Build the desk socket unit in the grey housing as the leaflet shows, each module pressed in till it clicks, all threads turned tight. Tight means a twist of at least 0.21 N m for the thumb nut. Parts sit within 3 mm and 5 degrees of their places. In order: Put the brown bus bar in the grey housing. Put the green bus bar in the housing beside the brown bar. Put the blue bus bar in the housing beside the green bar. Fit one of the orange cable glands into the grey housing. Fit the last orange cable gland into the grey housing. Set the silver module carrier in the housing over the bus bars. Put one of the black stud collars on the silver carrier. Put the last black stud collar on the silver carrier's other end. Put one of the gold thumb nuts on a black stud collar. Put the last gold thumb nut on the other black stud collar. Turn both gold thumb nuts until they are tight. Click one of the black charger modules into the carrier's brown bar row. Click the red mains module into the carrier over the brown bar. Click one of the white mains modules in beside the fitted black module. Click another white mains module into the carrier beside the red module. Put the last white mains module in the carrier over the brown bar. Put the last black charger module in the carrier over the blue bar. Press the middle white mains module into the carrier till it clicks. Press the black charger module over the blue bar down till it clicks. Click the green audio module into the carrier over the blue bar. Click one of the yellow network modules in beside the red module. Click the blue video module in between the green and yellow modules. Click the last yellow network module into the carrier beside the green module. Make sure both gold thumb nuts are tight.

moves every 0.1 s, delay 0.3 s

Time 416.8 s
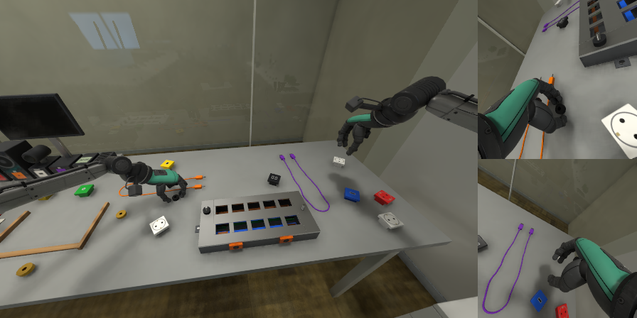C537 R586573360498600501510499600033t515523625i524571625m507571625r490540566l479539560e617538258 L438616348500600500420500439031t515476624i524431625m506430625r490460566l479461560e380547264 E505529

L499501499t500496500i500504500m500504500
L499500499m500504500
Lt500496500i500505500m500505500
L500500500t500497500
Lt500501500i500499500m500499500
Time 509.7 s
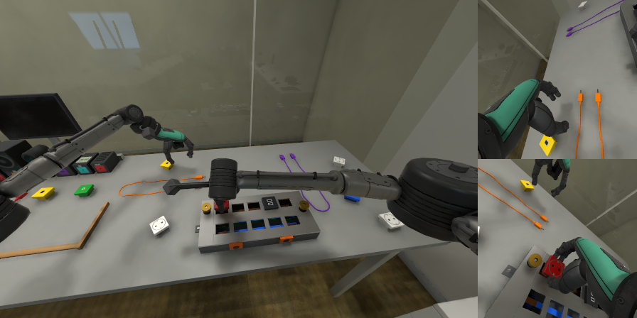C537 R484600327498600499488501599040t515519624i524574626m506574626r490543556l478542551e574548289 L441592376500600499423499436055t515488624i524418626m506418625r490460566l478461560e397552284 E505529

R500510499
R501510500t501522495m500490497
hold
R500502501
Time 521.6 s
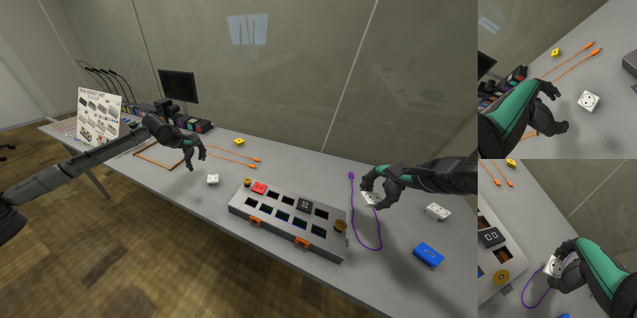C537 R587588321499600499516501599040t515520624i524575625m506575625r490542556l478542551e628537224 L459596371499600499470499405055t515488624i524418626m506418625r490460566l478461560e397554283 E505529

R472535501499511500500 L507511498500491500500
R488531500
R498518499
R500506499
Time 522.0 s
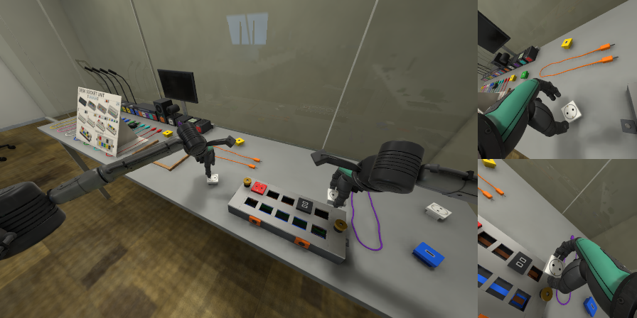C537 R564591323499600500544500590040t515520624i524575625m506575625r490542556l478542551e622543248 L471601368500600500507500400055t515488624i524418626m506418625r490460566l478461560e406558289 E505529

hold
hold
hold
hold
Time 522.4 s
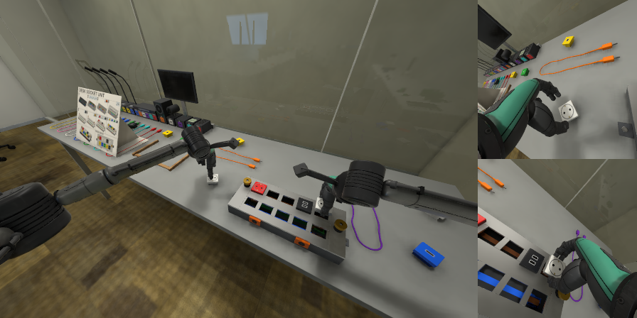C537 R561599323499600500548501588040t515520624i524575625m506575625r490542556l478542551e620547252 L471602367500600500510500401055t515488624i524418626m506418625r490460566l478461560e407559289 E505529

R501503498
R502506497501500501500
R501509497
R501509499
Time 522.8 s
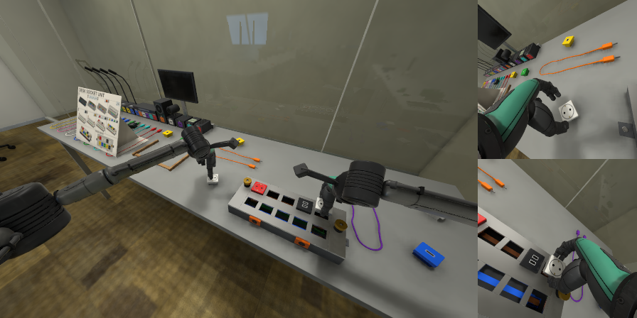C537 R561599323499600500548501588040t515520624i524575625m506575625r490542556l478542551e620546251 L471602367500600500510500401055t515488624i524418626m506418625r490460566l478461560e407559289 E505529

R500509500
R500508500
hold
hold
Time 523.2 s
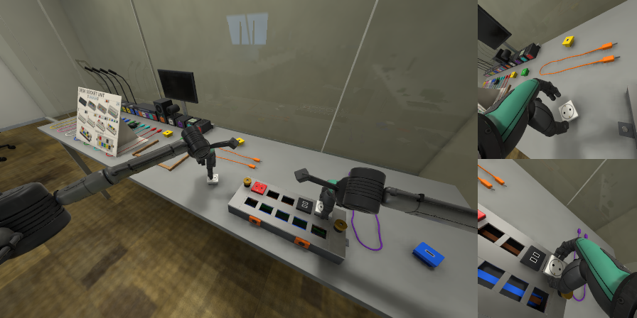C537 R561602322498600500548500588040t515520624i524575625m506575625r490542556l478542551e620547250 L471602368500600500510500401055t515488624i524418626m506418625r490460566l478461560e407559289 E505529

hold
R500500500t501511498i499494499m500495499 L500511500e500500500
R500501500t500501500i500499500m500499500 L501521500
Rt500499500i500501500m500501500 L500523500
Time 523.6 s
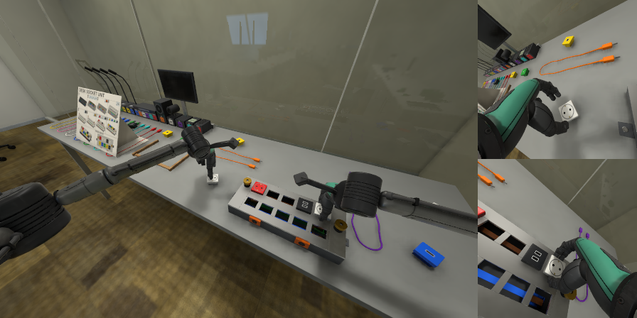C537 R561604322498600500548500588040t515520624i524575625m506575625r490542556l478542551e620548250 L471602367500600500510500401055t515488624i524418626m506418625r490460566l478461560e407559289 E505529

Rt500499500i500502500m500502500 L500517500
Rt500499500i500503500m500502500 L500512500
Rt500498500i500503500m500503500 L500508499t500497500i500502500m500503500
R500499500i500502500m500502500 L500505499t500492500i500508500m500508500
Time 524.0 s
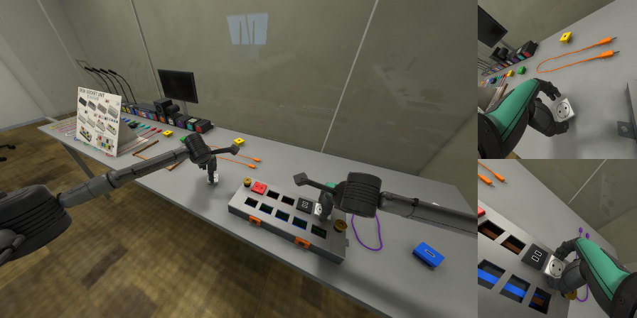C537 R561605322498600500548500588043t515518624i524576625m506576625r490542556l478542551e620548250 L471608368500600500510500401055t515488624i524418626m506418625r490460566l478461560e408560289 E505529

R500496500t500498500i500501500m500501500r500499502l500499501 Lt501499500i500501500m500501500
R500489500t500498500i500499500r500498506l501498505 L500501500t501483498i499508499m500507499r500500499l501500499
R499483497l501497505 Lt500499500i500503500m500502500r500499500l501500500
R493486485500500501500l500499504 Lt500501500i500505500m500504500
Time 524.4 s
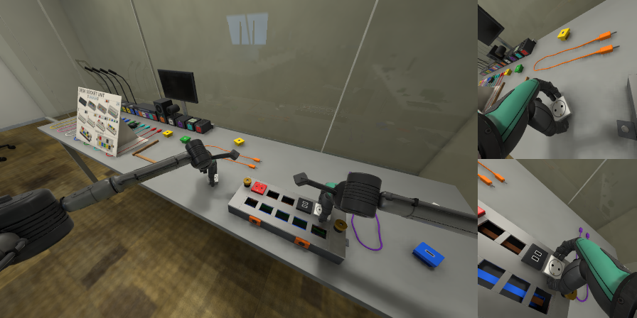C537 R561605322498600500548500588048t515517624i524579625m506579625r490542556l478542551e620548250 L471612367500600500510500401049t515485624i524420626m506421625r490460566l478461560e408562288 E505529

R487494475501500502500r500500502l500500503e503496494 Lt502479495i499511498m500510497r500500499l500500499
R490504479r500500502l500500502 Lt505454482i498522494m499520493r500500497l500500498
R496509491 L500498500t508440465i497530489m499528487l501500497
R499513499r500500502l501500501 L500491500t508442466r500500497
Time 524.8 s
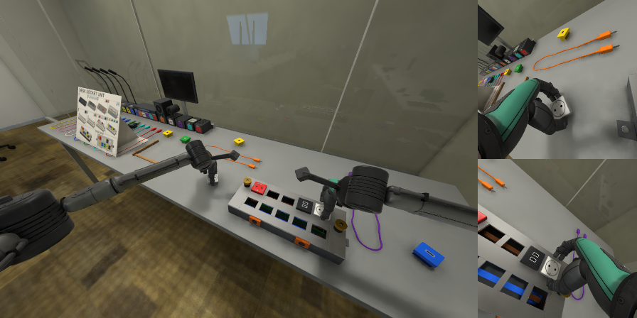C537 R560600320498600501548500588049t515515624i524578625m506579625r490540562l478540556e621547249 L471613368500600500510500401043t515482624i523424626m506424625r490460566l479461559e408562288 E505529

R500513501r500500502l501500501 L500482501t509442465i497533488m498531487r500500497l501499497
R499512499i500501500 L500478501t508445469i498531489m498529488
R499514498l500499501 L500481500t506449474i499528491m501526490r500500497l500500498
R500515499m500503502 L500489501t502455480i501525493m505519493r500499497l500500498
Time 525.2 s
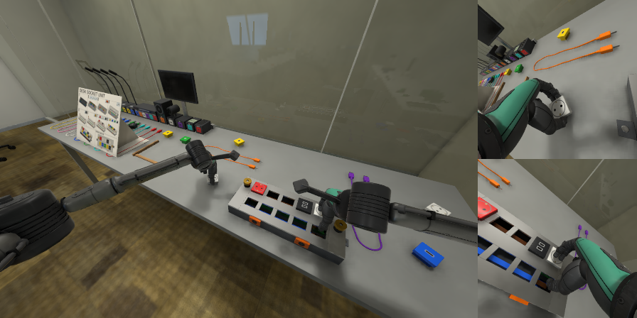C537 R557602315497600502548500588048t515515624i524578625m506578625r490540564l478540558e621548248 L472612368500600500510500401038t515478624i523425625m508425624r490460563l479461557e408562288 E505529

Ri500502501 Lt500462485i499520495m500517494l500500498
Rm501503503 Lt499469490i500516497m500513496r500499497l500499498
Rm501504503 Lt499477494i500511498m499510497l500499498
R500514499i501504501m501505503 Lt500486497i499507499m499506498r500499497l500499498
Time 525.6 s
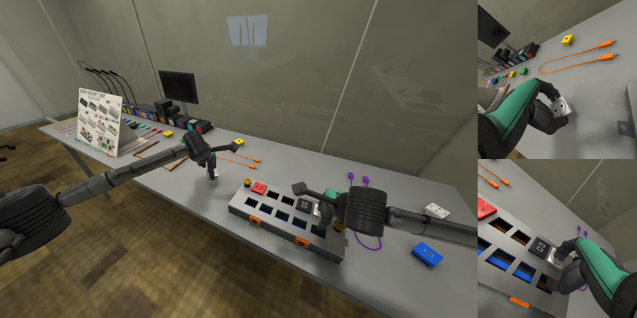C537 R558603316498600505548497588048t515515624i524577625m506577624r490540566l478539559e621548249 L472604368500600500510500401038t517479624i523426625m506426625r490460559l479461554e408559290 E505529

Lt501490498i499505499m499505499
Rm502506503 Lt502485497i499507499m500507498r499498499l500499499
Ri501505501 Lt503473493i499513498m499513497r499499501l500499501
Rm502507504 L501501503t506456482i498523494m499522492r500500502
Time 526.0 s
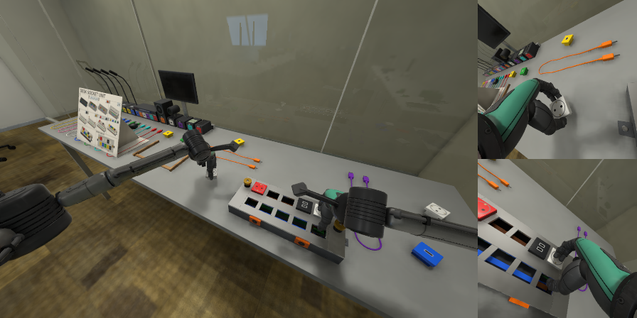C537 R558603316498600505548496588047t515515624i523577625m506577624r490540566l478539559e621548249 L471604368500600500510500401040t514480624i524425625m507425625r490459556l478459551e408559290 E505529

L502502504t509441466i497533488m498531486
Ri500506501 Lt509443468i497532489m499530487
Rm501508504 Lt509445469i496531489r500499499
Lt507449475i495527492m503526490l500500499
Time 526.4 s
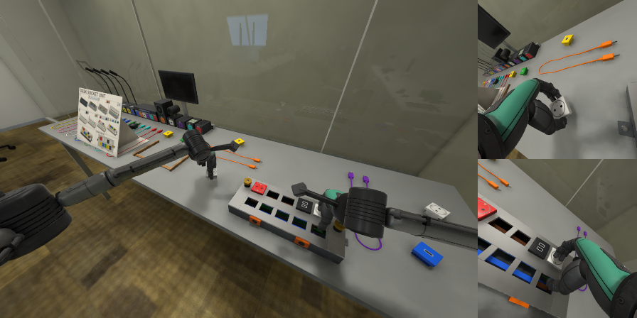C537 R558603316498600505548496588048t515515624i524577625m506577624r490540566l478539559e621549249 L472604368500600500510500401039t514479624i524426626m506425625r490458556l478458551e408559290 E505529

Lt506455481i494523494m498523492r499499498
R500511500i500506501m502508504 L502497502t505462486i495519495m498519494l500499498
R500499500495500502500m502509504 L506485500499501500500t505470490i496515496m500515495r500499498
R505486501495498501500 L516474495500504500500t504478495i497511498m501511497r500499498l500499498
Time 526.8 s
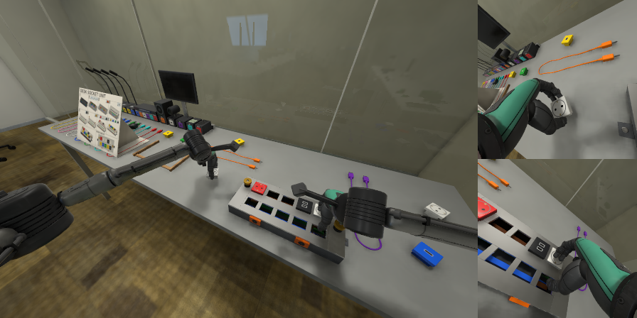C537 R558603316499600505548496588048t515515624i524578625m506577624r490540566l478539559e621549249 L472604369500600500510500401038t514479624i527427625m508425625r490457556l478458551e408560290 E505529

R521474504497494500500i500499499 L534471485500509500500t502487498i498507499m501507499r500499498e509490509
R539470505498490499500t500497500i500499499m499500498 L551475475500514501500t500490498i498506499m501505499r500499500e518492512
R553480504499487500500m499497497 L561483470500517501500t500485497i499508498m500507498r500500501l501501501e525496514
R561492506500485500500m499496497 L565491469500518501500t501478495i499511498m500510497r500500502l501501502e529500513
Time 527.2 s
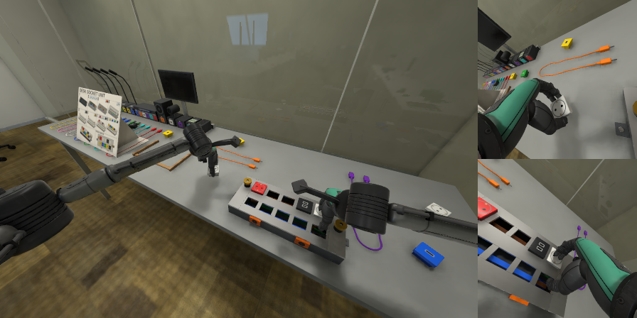C537 R558601315498600502547499588054t515515624i524583626m508585628r490540566l478539559e621547248 L474599367500600500508500400039t516479624i524425626m506425625r490456554l478457549e409558290 E505529

R564501507500484500500 L565497470500518501500t501476494i499512498m500511497e532502513
R563503508500483500500 L564498471501517501500e535501512
R563505507500483500500 L562504471501517500500t501476494e536503509
R563504507501484500500 L555509474501515500500
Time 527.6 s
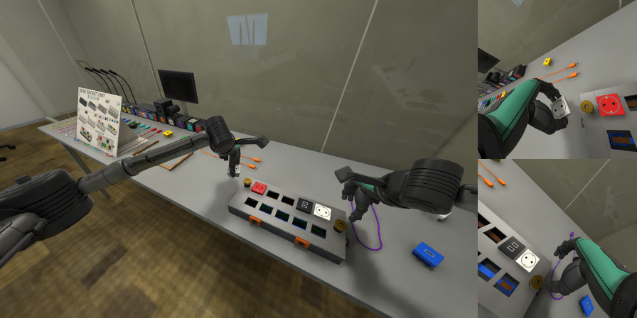C537 R577593317499600500532501595056t515512624i524582625m507583626r490540566l478539559e627540230 L497592356498600500486500401040t516480624i524425625m506425625r490456555l478458550e418556296 E505529

R564505507501484499500 L537519482500511500500
R563505508500483499500 L520521490500506500500
R563505508500483499500 L506515497
R562504508500483500500
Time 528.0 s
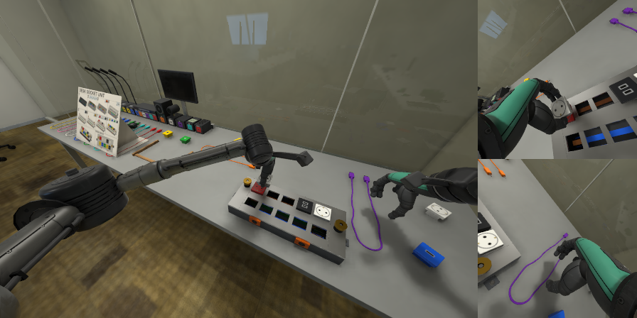C537 R603594320499600499509501600055t515512624i524582625m507582625r490540566l478539559e628536215 L522593345497600502463501407040t516480624i524425626m507425625r490456556l478458550e432557299 E505529

R563504507501484500500
R562505507501484499500
R560506506500484499500
R553509506500486499500 L500500500
